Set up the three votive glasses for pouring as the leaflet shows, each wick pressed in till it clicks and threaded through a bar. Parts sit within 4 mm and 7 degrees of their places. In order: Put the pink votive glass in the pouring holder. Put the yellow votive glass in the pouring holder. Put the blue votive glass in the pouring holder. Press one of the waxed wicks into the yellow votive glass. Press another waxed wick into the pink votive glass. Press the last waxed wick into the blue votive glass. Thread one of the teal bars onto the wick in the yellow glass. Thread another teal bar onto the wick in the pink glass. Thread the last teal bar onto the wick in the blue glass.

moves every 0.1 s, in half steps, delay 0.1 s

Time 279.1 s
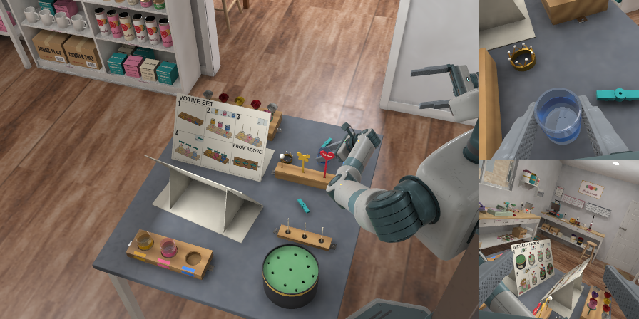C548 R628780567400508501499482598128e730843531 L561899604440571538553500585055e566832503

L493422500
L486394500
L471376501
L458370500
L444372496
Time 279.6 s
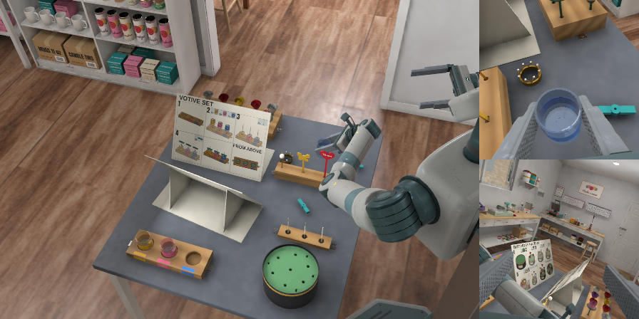C548 R628780567400508501499482598128e730843531 L559883604440571538553499585055e559830503

L433374491499500502500
L421382484
L415388478
L408394469
L407400461
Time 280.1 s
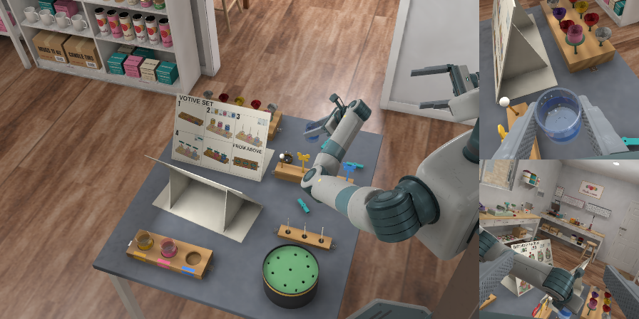C548 R628780567400508501499482598128e730843531 L545858602440571538554500584055e543823504

L402408453
L400416445
L397424439
L396428433e417484451
L395436426
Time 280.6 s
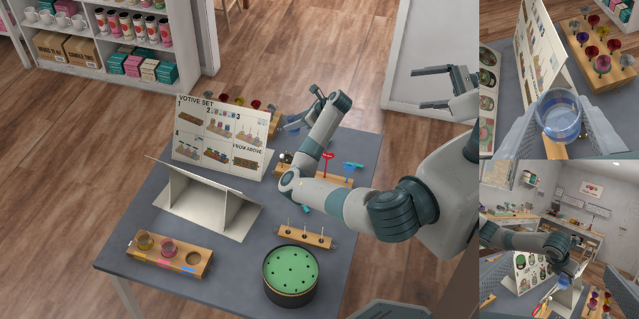C548 R628780567400508501499482598128e730843531 L524839593440571538554500584055e524818497

L397442420
L397448415
L397452413
L399458409
L401464406
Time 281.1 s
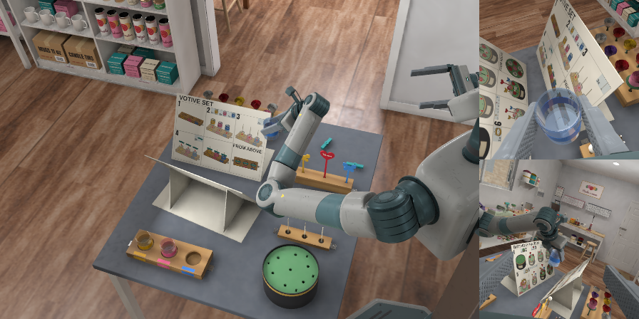C548 R628780567400508501499482598128e730843531 L502827577440570538554500584055e506815483

L403470402e435492403
L403474398e441492398
L404480396
L405484394
L408488394
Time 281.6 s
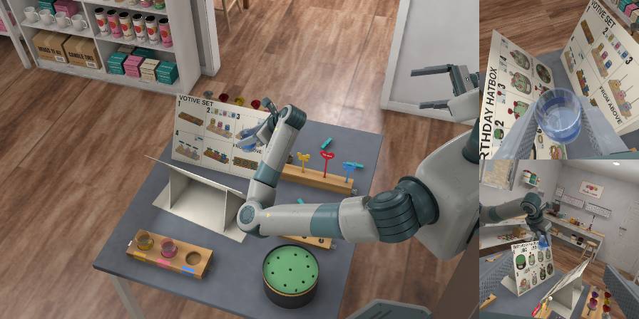C548 R628780567400508501499482598128e730843531 L481821556440571538554500584055e491812461

L409494392
L412498391e463482369
L413504390
L416510389
L418516388
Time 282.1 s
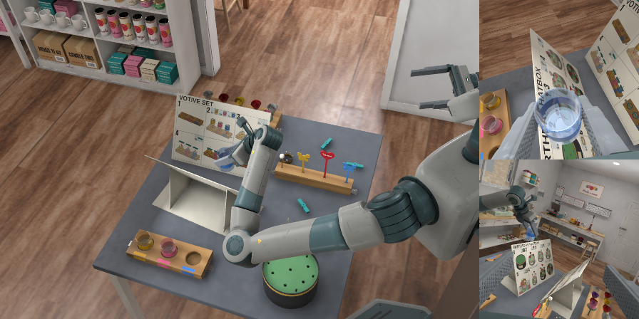C548 R628780567400508501499482598128e730843531 L461820533440571538554500584055e482808433

L421524388
L423532389
L426542391e505448362
L429552395
L436564399
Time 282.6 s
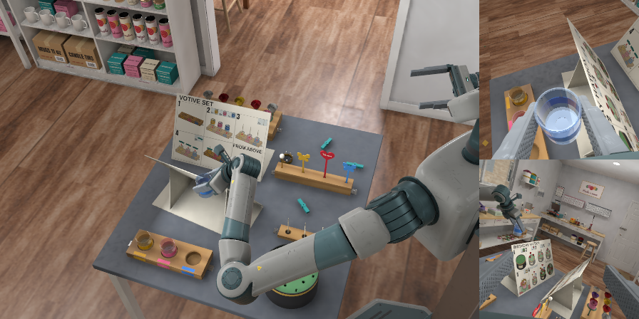C548 R628780567400508501499482598128e730843531 L444826510440571538554500584055e480798402

L440576407
L450592417
L458604432
L469618448
L479626461
